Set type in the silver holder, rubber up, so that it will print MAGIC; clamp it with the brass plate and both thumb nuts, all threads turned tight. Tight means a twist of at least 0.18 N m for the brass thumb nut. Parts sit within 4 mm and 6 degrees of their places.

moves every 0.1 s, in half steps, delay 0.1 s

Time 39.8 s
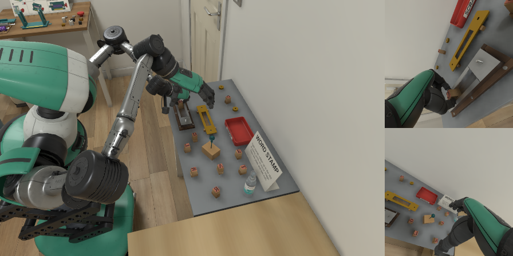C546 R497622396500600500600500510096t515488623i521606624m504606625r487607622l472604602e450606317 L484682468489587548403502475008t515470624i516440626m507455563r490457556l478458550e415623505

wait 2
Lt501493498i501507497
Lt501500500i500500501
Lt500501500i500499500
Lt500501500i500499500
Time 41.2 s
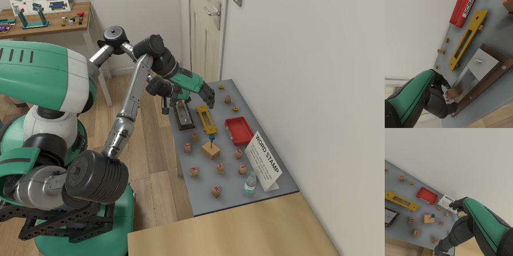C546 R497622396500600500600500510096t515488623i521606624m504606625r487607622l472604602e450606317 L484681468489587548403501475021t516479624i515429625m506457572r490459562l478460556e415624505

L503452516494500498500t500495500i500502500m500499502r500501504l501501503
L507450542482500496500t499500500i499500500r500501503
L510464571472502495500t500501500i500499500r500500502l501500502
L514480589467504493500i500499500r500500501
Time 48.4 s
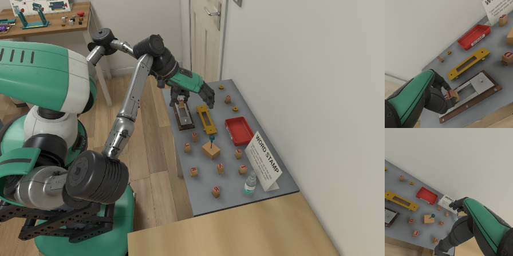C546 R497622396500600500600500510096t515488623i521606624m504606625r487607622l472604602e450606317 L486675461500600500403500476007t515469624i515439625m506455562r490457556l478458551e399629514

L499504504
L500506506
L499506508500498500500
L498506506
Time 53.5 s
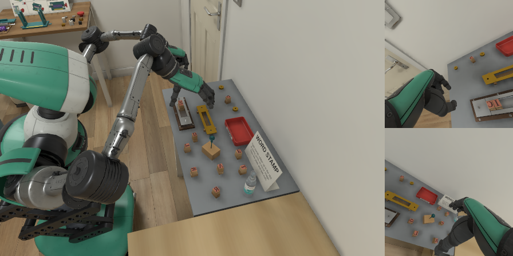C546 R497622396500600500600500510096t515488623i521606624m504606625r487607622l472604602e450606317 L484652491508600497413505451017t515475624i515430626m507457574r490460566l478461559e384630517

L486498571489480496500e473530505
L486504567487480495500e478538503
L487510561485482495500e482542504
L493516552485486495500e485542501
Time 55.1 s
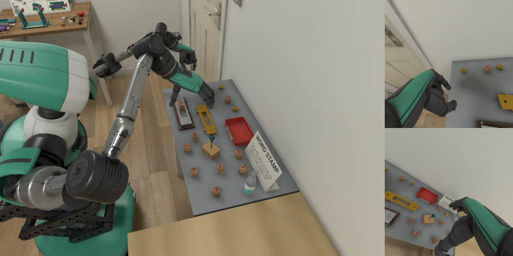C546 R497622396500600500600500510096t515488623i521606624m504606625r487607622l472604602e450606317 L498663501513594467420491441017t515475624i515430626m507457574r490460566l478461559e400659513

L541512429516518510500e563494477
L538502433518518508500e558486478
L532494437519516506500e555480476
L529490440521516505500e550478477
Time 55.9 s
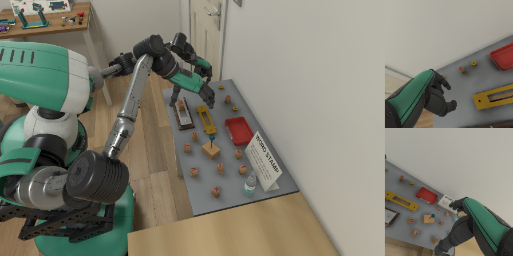C546 R498622396500600500600500510096t515488623i521606624m504606625r487607622l472604602e450606317 L511662476498600494409496459017t515475624i515430626m507457574r490460566l478461559e422651503

L509484474516506501500e522478484
L507486479513504500500e517484487
L505488485511504499500e511484491
L503494491
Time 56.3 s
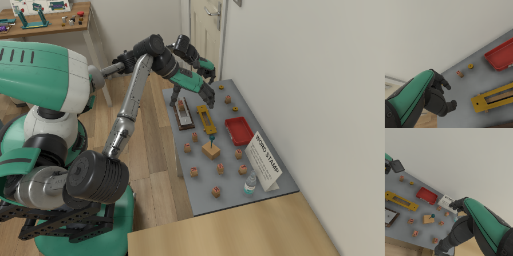C546 R497622396500600500600500510096t515488623i521606624m504606625r487607622l472604602e450606317 L514659471497600506407499462017t515475624i515430626m507457574r490460566l478461559e426647500

L502494494
L501498498502500501500
hold
hold
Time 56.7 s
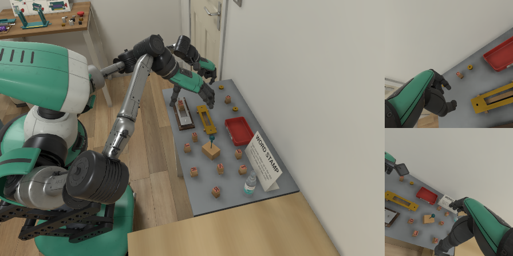C546 R497622396500600500600500510096t515488623i521606624m504606625r487607622l472604602e450606317 L514658470497600509407500463017t515475624i515430626m507457574r490460566l478461559e427646499

L521504507500498500500t500502500i500499500
L544510513502496501500
L566516516504494501500
L580520519506492502500
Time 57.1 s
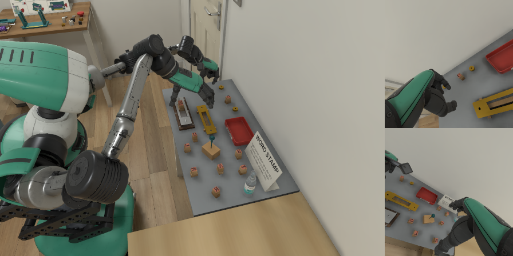C546 R497622396500600500600500510096t515488623i521606624m504606625r487607622l472604602e450606317 L520660472496599509408500461019t515477624i515430626m507457574r490460566l478461559e432646495

L588526522506490502500
L585532523506490500500
L566542516506490500500
L545548511504492499500
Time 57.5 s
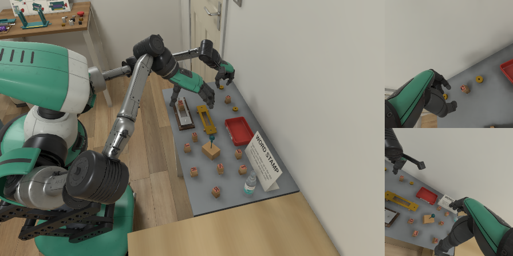C546 R498622396500600500600500510096t515488623i521606624m504606625r487607622l472604602e450606317 L538666477492599513411499455020t515477624i515429626m507457574r490460566l478461559e442644482

L523542506504496499500
L508530503503498499500
L500518500e498502506
L500510500
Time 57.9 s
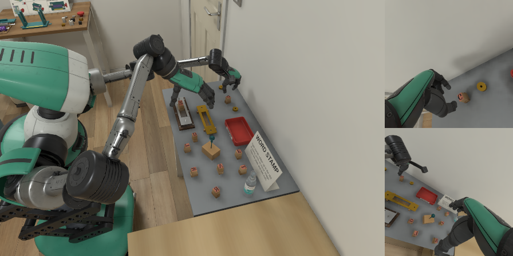C546 R498622396500600500600500510096t515488623i521606624m504606625r487607622l472604602e450606317 L542674478491599515412499452020t515477624i515429626m507457574r490460566l478461559e443645479

L500504500
hold
L500502500
hold
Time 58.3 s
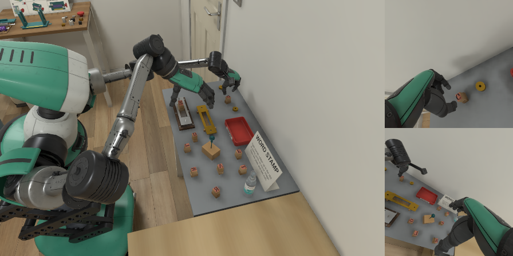C546 R498622396500600500600500510096t515488623i521606624m504606625r487607622l472604602e450606317 L542675478492599515412500452020t515477624i516429626m507457574r490460566l478461559e443645479

hold
L498500499
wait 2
L494502492
L491506484502500501500
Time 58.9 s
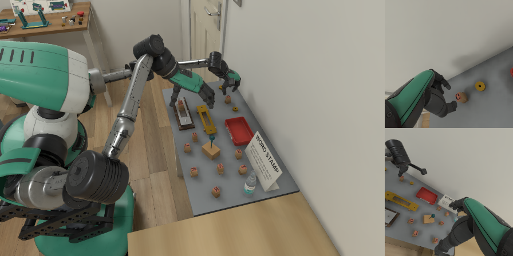C546 R498622396500600500600500510096t515488623i521606624m504606625r487607622l472604602e450606317 L542676478492599515412500452020t515477624i515429626m507457574r490460566l478461559e443646480

L493514489
L499518496
L500522500
L500524500
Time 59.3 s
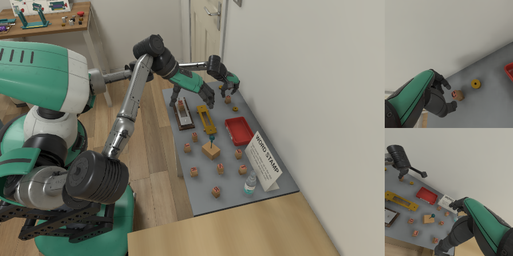C546 R497622396500600500600500510096t515488623i521606624m504606625r487607622l472604602e450606317 L541679476492598515412500452020t515477624i515429626m507457574r490460566l478461559e442648480

L500520500
L500514500
hold
L498502499
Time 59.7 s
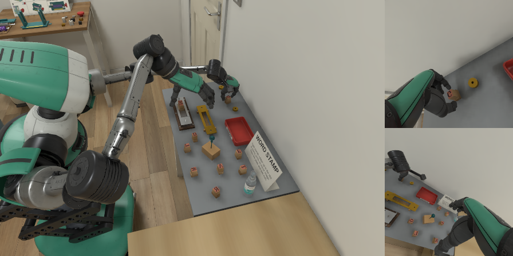C546 R498622396500600500600500510096t515488623i521606624m504606625r487607622l472604602e450606317 L541683476492598515412500452020t515477624i515429626m507457574r490460566l478461559e442650481

Lt500497500i499503500
Lt500495500i499505500
Li500506500
Lt500496500i500506500
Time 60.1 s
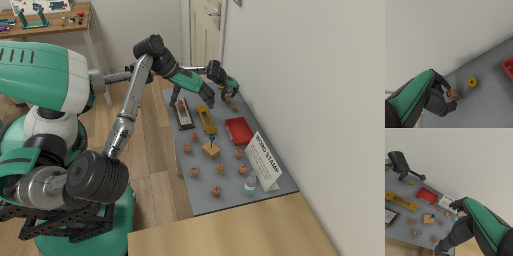C546 R497622396500600500600500510096t515488623i521606624m504606625r487607622l472604602e450606317 L541683476492598515412500452015t515474624i515433626m507457574r490460566l478461559e442650481

Lt500496500i501506500
Li501506500
Lt500496500i501506500
Lt500498500i500504499
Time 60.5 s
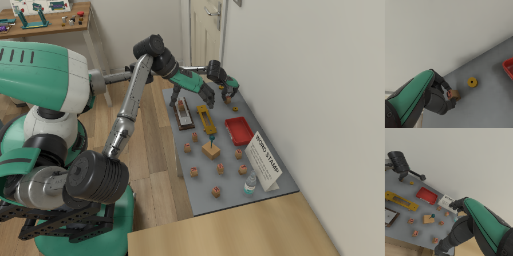C546 R497622396500600500600500510096t515488623i521606624m504606625r487607622l472604602e450606317 L541683476492598515412500452009t515471624i516438626m507457574r490460566l478461559e442650481

Lt501492498i501509497m500500498r500500498l501500499
Lt501487496i502513495m500500497r500500497l501500497
L500496500t501485495i502513495m500500497
L500478500500504500500t501484495i502515495m500500497r500500497l501500497
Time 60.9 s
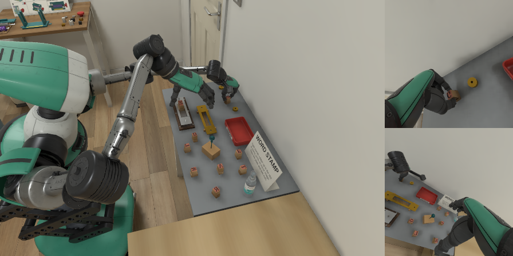C546 R498622396500600500600500510096t515488623i521606624m504606625r487607622l472604602e450606317 L541683476492598515412500452007t515470624i516440625m507456572r490460564l479461557e442650481

L498460499500508500500m500500497r500500497
L496458499500520500500m500500497l500499498
L494466498500532500500m500500497r500500497l500500498
L492474499500538500500
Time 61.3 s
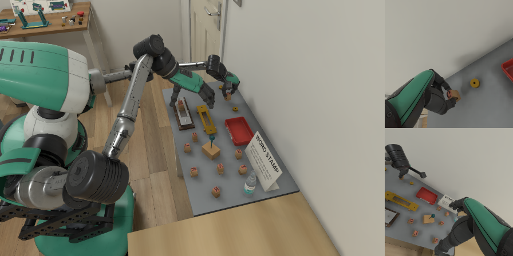C546 R497622396500600500600500510096t515488623i521606624m504606625r487607622l472604602e450606317 L541676476493598516407500462007t515470624i515440626m507456568r490460561l479460555e441647483

L491476497500540500500m500500497r500499497l500499498
L487478495500540500500
L485480495498540499500m500500497r500499498l500499498
L480482495498538499500e478498528
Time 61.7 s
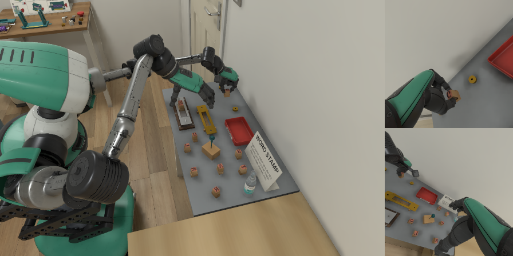C546 R498622396500600500600500510096t515488623i521606624m504606625r487607622l472604602e450606317 L539672475498598518400500491007t515470624i515440626m507456565r490459558l479459552e437648489

L479484495500538500500e478498526
L479486493500540500500t502485496m500499499r499499499l500499499e480500523
L477490492500540500500
L477490492500538500500
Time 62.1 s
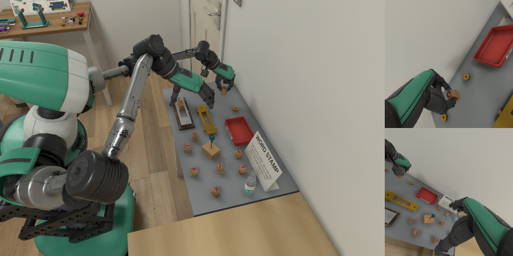C546 R497622396500600500600500510096t515488623i521606624m504606625r487607622l472604602e450606317 L535669474504598518402500520007t515470624i515440626m507456563r490459557l478459551e432648494

L475492492500538500500r500498499
L475494492498540499500
L475496492497540501500
L475496493499540502500
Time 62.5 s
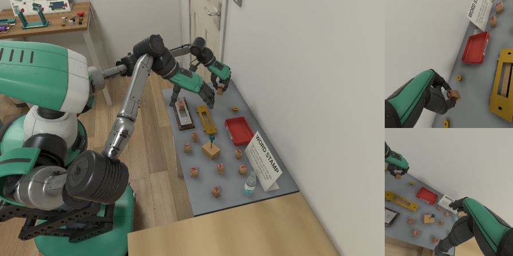C546 R497622396500600500600500510096t515488623i521606624m504606625r487607622l472604602e450606317 L530667472509598516412500548007t515470624i515440626m507455563r490457556l478458550e429649497

L475496492500538500500
L475498492500538500500
L475500492499540502500
L477498494499540502500
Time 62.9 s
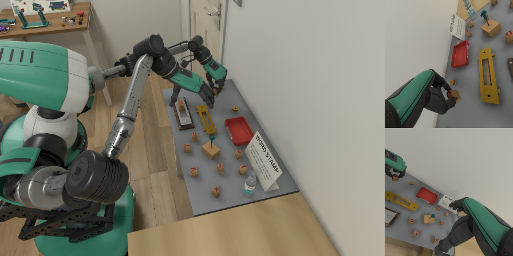C546 R497622396500600500600500510096t515488623i521606624m504606625r487607622l472604602e450606317 L525667470513598513430500571007t515470624i515440626m507455563r490457556l478458550e428651498

L475500492500540500500
L475500492500538500500
L475500493500538500500
L477498494499540502500
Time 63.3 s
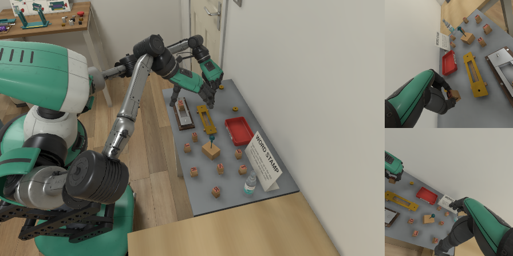C546 R497622396500600500600500510096t515488623i521606624m504606625r487607622l472604602e450606317 L520667468516598508453500588007t515470624i515440626m507455563r490457556l478458550e428651498

L477498492499540502500e508492494
L478498490500538500500
L475500493502538501500
L475498492500540500500
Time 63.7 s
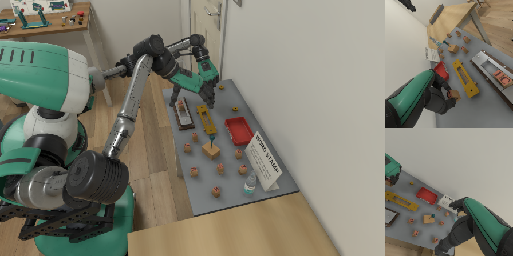C546 R498622396500600500600500510096t515488623i521606624m504606625r487607622l472604602e450606317 L515667466518598503481500598007t515470624i515440626m507455563r490457556l478458550e429650497

L477498492499540502500
L477500492499538502500
L477500492500538500500
L475500493502540501500
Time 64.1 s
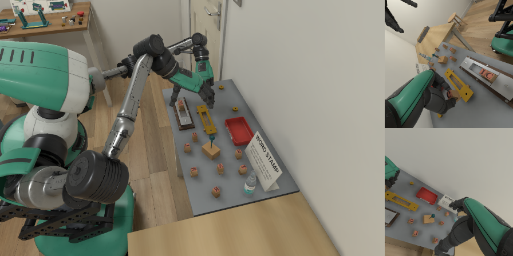C546 R498622396500600500600500510096t515488623i521606624m504606625r487607622l472604602e450606317 L510667464518598498510500599007t515470624i515440626m507455563r490457556l478458550e432650495

L475498492502540501500
L478500490500538500500e510488491
L477500492499538502500e506480496
L477498494501540503500e506472496
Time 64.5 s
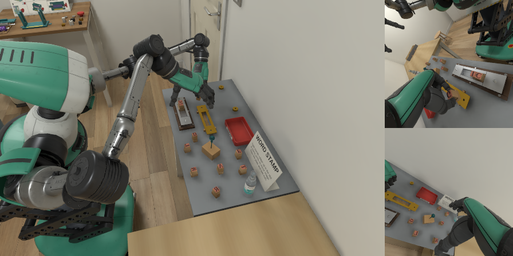C546 R498622396500600500600500510096t515488623i521606624m504606625r487607622l472604602e450606317 L505667462517598493539500592007t515470624i515440626m507455563r490457556l478458550e433648493

L477500492502540501500e505474498
L478500490500538500500e503474497
L475500492499538502500e503474497
L475498492499540502500e499462497
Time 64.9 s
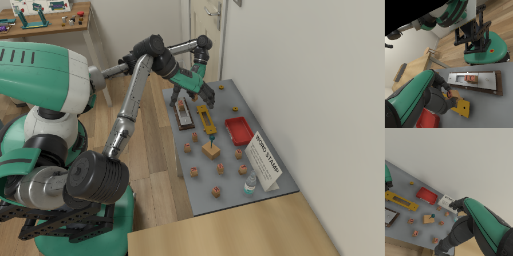C546 R498622396500600500600500510096t515488623i521606624m504606625r487607622l472604602e450606317 L500667461514598489564499577007t515470624i515440626m507455563r490457556l478458550e434642492

L477502492500540500500e501456498
L480500491500538500500e499450496
L478502490499538502500e496448492
L475502492499538502500e499452491
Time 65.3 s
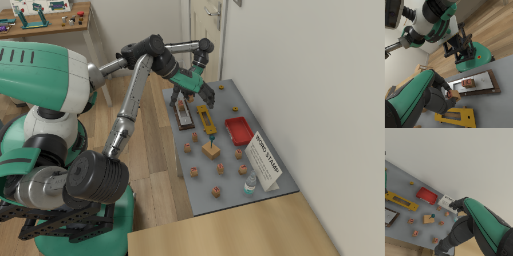C546 R498622396500600500600500510096t515488623i521606624m504606625r487607622l472604602e451606317 L495667459510599486583500555007t515470624i515440626m507455563r490457556l478458550e434632492

L477504492500538500500e498452489
L479512493500536500500e502464488
L486516493500532500500e499476489
L491522497499520502500e505490491
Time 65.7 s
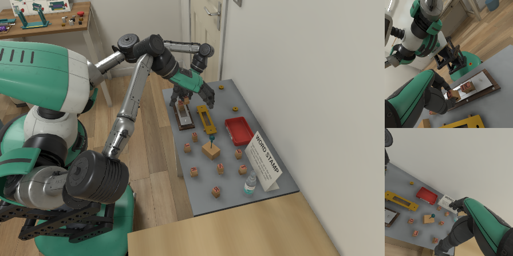C546 R497622396500600500600500510096t515488623i521606624m504606625r487607622l472604602e451606317 L490669457506598484595500530007t515470624i515440626m507455563r490457556l478458550e433624489

L496520499e501496496
L500516500
L500512500
L498508499
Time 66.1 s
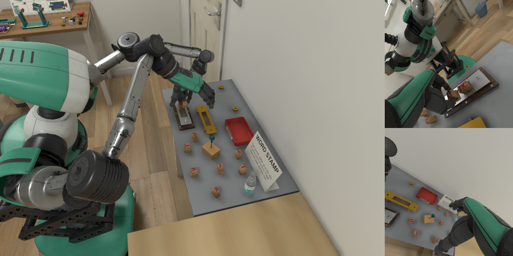C546 R497622396500600500600500510096t515488623i521606624m504606625r487607622l472604602e450606317 L490673457504598483597500524007t515470624i515440626m507455563r490457556l478458550e434624489

L500504500
hold
hold
hold
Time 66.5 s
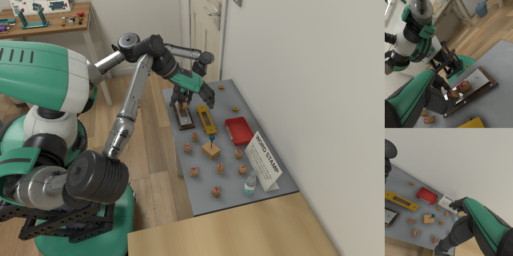C546 R497622396500600500600500510096t515488623i521606624m504606625r487607622l472604602e450606317 L490674457504598483597500525007t515470624i515440626m507455563r490457556l478458550e434624489

L496500499
L492504497
L490504499502502501500
L490504499
L490504499
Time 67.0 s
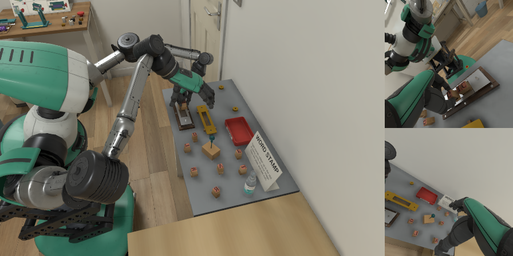C546 R497622396500600500600500510096t515488623i521606624m504606625r487607622l472604602e450606317 L488675457504599484597500524007t515470624i515440626m507455563r490457556l478458550e433624490

L490506499501500503500
L494506500
L498508499
L500510500
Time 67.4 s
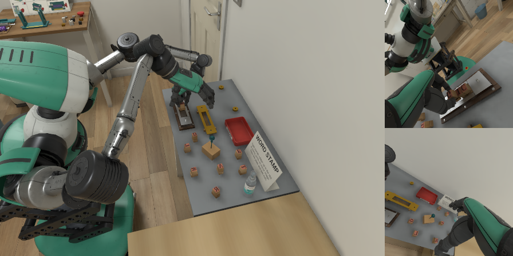C546 R497622396500600500600500510096t515488623i521606624m504606625r487607622l472604602e450606317 L487677457502599485597501524007t515470624i515440626m507455563r490457556l478458550e432625491

L500510500
L500510500
L498510499
L500512500
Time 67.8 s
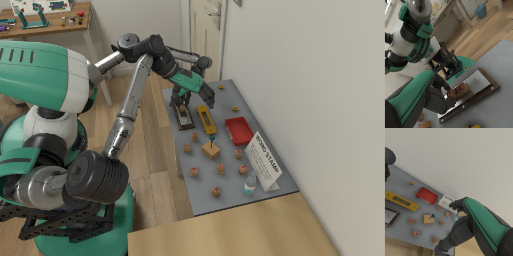C546 R497622396500600500600500510096t515488623i521606624m504606625r487607622l472604602e450606317 L487679456502599484597501524007t515469624i515440626m507455563r490457556l478458550e433626491

L500512500
L500508500
L499506502
L500504500
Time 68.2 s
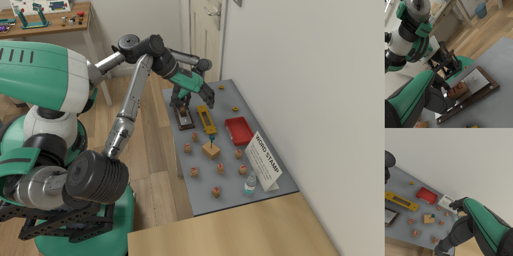C546 R497622396500600500600500510096t515488623i521606624m504606625r487607622l472604602e450606317 L487681457502599484597501524007t515469624i515440626m507455563r490457556l478458550e433627491

hold
L500502500
hold
R499500497 Lt502488497i502512496
R496500480 Lt501496499i501505499
R495502458 Lt500501500i500499500
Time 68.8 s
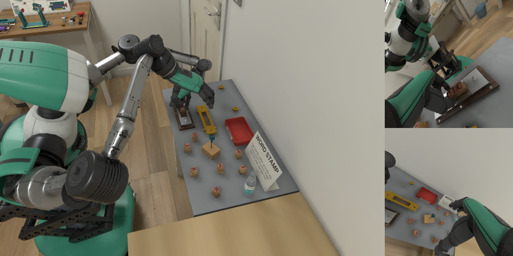C546 R497622396500600500600500510096t515488623i521606624m504606625r487607622l472604602e450606315 L487681457503599484597501524007t515469624i515440626m507455563r490457556l478458550e433627491

R491502434 Lt500501500i500499500
R489502416 Lt500502500i500499500
R489504403 Lt500502500i500498500
R486504398 Lt500505500i499495499m500500501r500501501l500500501
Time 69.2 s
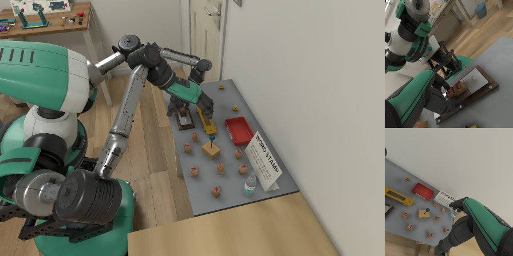C546 R496623380500600500600500510096t515488623i521606624m504606625r487607622l472604602e446611301 L487682457502599484597501524011t515471624i515437626m507455563r490457556l478458550e433627491

R485504396 Lt500505500i499492499m500502504r500502504l500501503
R487504396 Lt500503500i499494499m500501507l501503504
R488504394 Li500497500m500501504r500502506l500501504
R488504394 L500498500m499500503r500500504l500501502
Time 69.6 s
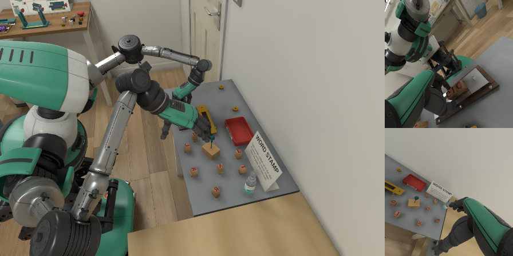C546 R493624358500600500600500510096t515488623i521606624m504606625r487607622l472604602e437618284 L487682457502599484597501524018t515476624i514430625m507457568r490459559l478460554e433627491

R486504394 L498478499m499500502r500500504l500500502e499486497
R485504396e440530446 L498454499t500501500i500499500r500500502e494476498
R485504396e438528451 L498432499500498500500m500500502r500500502l501500502e494472498
R487504396 L501420496500492500500m500500502r500500502e496472492
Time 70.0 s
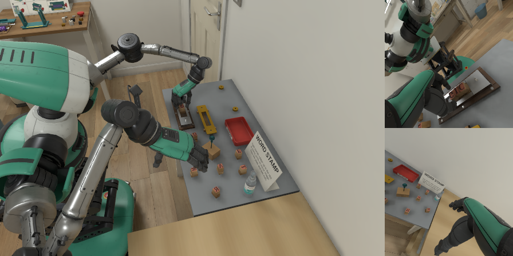C546 R490625335500600500600500510096t515488623i521606624m504606625r487607622l472604602e424625272 L487675457503599484597501524019t515476624i515429625m506457570r490459564l478461556e432623491

R488512401 L509428480500482500500m500500502l500500502e500476487
R489522408 L517444462500470500500i500501500m500500502r500501501l500500502e506480483
R493536428 L525464445500464500500m500500502e509486480
R495546454 L528480436500462500500e514490477
